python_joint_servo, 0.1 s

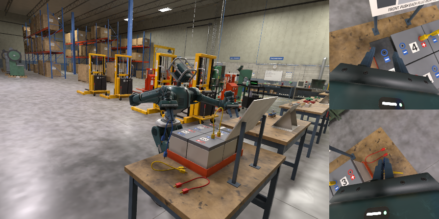R joints 58 89 -37 102 70 -77 36, 475 -547 368, 61 -26 -75, -40 -92 0, 6. L joints 73 34 -52 101 62 -83 23, 573 106 327, 54 -33 -77, -53 -85 -1, 50. Torso joints 378. Base. Camera 1212 -1338 665, -70 69 -22, 69 72 7
right.servo_j([1.013, 1.562, -0.647, 1.789, 1.226, -1.337, 0.624])
right.gripper.move(0.006)
left.servo_j([1.267, 0.599, -0.915, 1.758, 1.086, -1.453, 0.400])
left.gripper.move(0.050)
torso.move(0.378)
base.move(0.000, 0.000, 0.000)

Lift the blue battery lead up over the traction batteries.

right.servo_j([1.024, 1.551, -0.634, 1.782, 1.225, -1.362, 0.615])
right.gripper.move(0.000)
